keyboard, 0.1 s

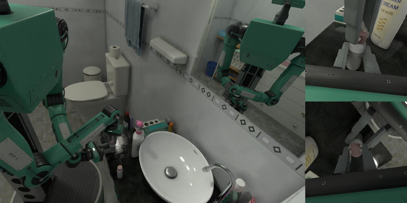R -137 767 607, 1 100 -6, -100 1 6, 23. L -139 805 603, 80 16 58, 59 1 -81, 29. Base. Camera 852, 8 60 80, 99 -13 0

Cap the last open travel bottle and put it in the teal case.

R> x10 L> x9
